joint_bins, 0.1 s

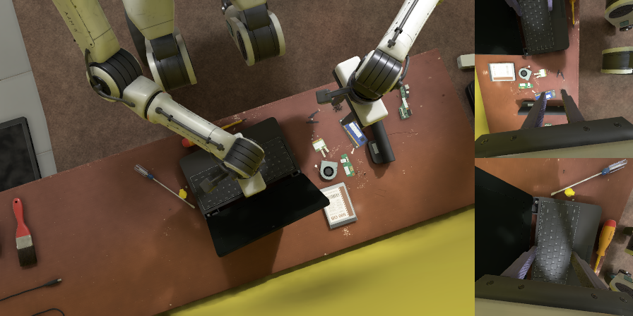R joints 41 0 -45 65 28 -96 124, 502 -44 454, 0 0 -100, -99 -11 0, 87. L joints 53 41 -61 101 64 -97 -33, 451 211 552, 0 0 -100, -99 -10 0, 39. Torso joints 96. Camera 610 -95 1523, -14 5 -99, 32 95 0

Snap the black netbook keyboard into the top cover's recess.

127 129 128 129 128 128 128 204 128 128 128 128 128 128 128 77 128
